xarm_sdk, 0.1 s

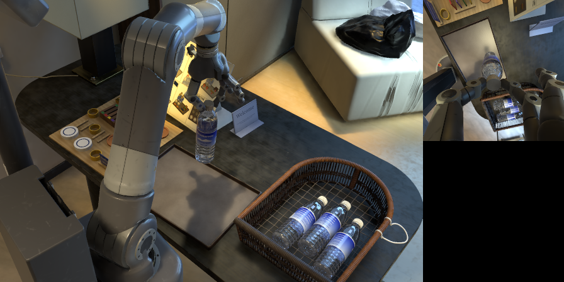R 528 282 1092, 4 -1 -100, 99 -17 4, 25, tips 0 -26 176, 30 95 176, 0 22 178, -30 95 176. Base. Camera -201 -585 1934, 49 57 -66, 77 -64 2
arm.set_servo_cartesian([528.1, 281.5, 1091.9, 177.6, 0.4, 80.4])
arm.set_gripper_position(138)
arm.move_thumb(0.0, -25.7, 175.5)
arm.move_index(30.3, 95.1, 175.9)
arm.move_middle(0.0, 22.3, 178.4)
arm.move_ring(-30.3, 95.1, 175.9)
base.move(0.0, 0.0, 0.0)

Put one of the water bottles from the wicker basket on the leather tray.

arm.set_servo_cartesian([513.5, 333.8, 1072.8, 177.5, -0.1, 72.8])
arm.set_gripper_position(55)
arm.move_thumb(0.0, -14.2, 171.6)
arm.move_index(30.3, 94.9, 176.0)
arm.move_middle(0.0, 4.4, 171.6)
arm.move_ring(-30.3, 94.9, 176.0)
